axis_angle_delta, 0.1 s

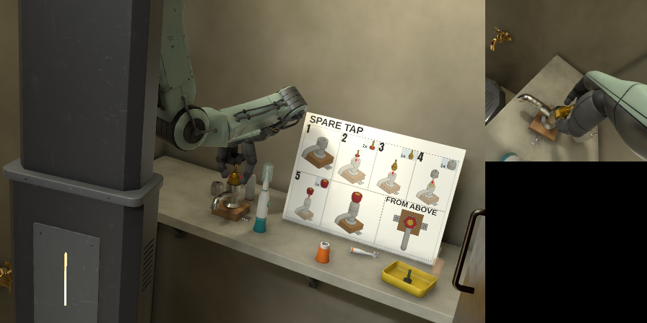R 480 -124 113, 1 0 -100, 23 97 1, 23, tips 20 27 148, 20 86 150, 8 52 89, -13 48 80. Camera -1039 -495 758, 91 21 -36, 27 -96 11

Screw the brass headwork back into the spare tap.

position: -0.1 0.0 0.1; rotation: -0.06 0.16 0.99 4.3; gripper: 2.3; thumb: 0.0 0.0 0.0; index: 0.0 0.0 0.0; middle: 0.0 0.0 0.0; ring: 0.0 0.1 -0.1
